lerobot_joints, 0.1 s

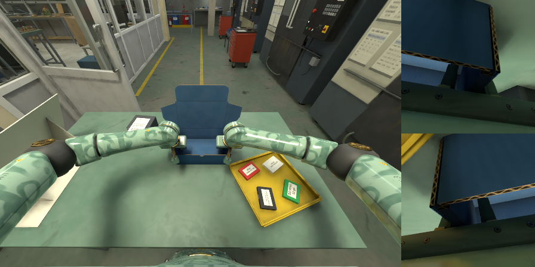R joints 69 29 -87 93 66 -86 97, 550 -123 26, 45 -1 -89, 1 100 0, 31. L joints 71 28 -89 93 67 -84 97, 550 115 26, 44 0 -90, 0 100 0, 31. Torso joints 362. Base. Head 0 46. Camera 138 0 549, 69 0 -72, 0 -100 0
{"right_j1.pos": 69.3, "right_j2.pos": 29.1, "right_j3.pos": -86.6, "right_j4.pos": 93.3, "right_j5.pos": 65.6, "right_j6.pos": -85.7, "right_j7.pos": 96.7, "right_grip.pos": 28, "left_j1.pos": 71.4, "left_j2.pos": 28.1, "left_j3.pos": -89.3, "left_j4.pos": 92.5, "left_j5.pos": 67.2, "left_j6.pos": -84.2, "left_j7.pos": 97.0, "left_grip.pos": 28, "t1.pos": 361.7, "forward.pos": 0.0, "left.pos": 0.0, "turn_left.pos": 0.0, "pan.pos": 0.0, "tilt.pos": 46.0}

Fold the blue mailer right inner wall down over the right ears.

{"right_j1.pos": 70.5, "right_j2.pos": 29.2, "right_j3.pos": -86.0, "right_j4.pos": 94.0, "right_j5.pos": 68.2, "right_j6.pos": -87.7, "right_j7.pos": 97.0, "right_grip.pos": 28, "left_j1.pos": 72.0, "left_j2.pos": 29.0, "left_j3.pos": -89.2, "left_j4.pos": 93.8, "left_j5.pos": 67.8, "left_j6.pos": -83.8, "left_j7.pos": 95.0, "left_grip.pos": 28, "t1.pos": 361.7, "forward.pos": 0.0, "left.pos": -0.1, "turn_left.pos": 0.0, "pan.pos": 0.1, "tilt.pos": 46.0}
